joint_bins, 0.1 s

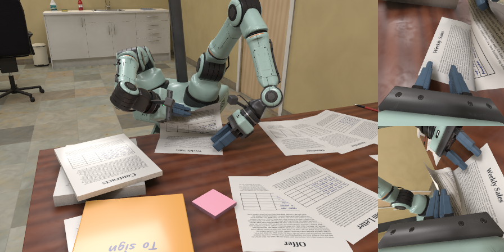R joints -35 75 -11 31 46 108 128, 283 229 111, -80 44 -41, 54 22 -81, 5. L joints 30 18 -20 111 52 64 31, 274 339 19, 36 -65 -67, -87 -49 0, 40. Torso joints 213. Camera 1157 664 472, -83 -40 -39, -43 90 0

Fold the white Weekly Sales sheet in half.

128 128 127 128 125 122 119 0 128 128 128 128 128 128 128 108 128
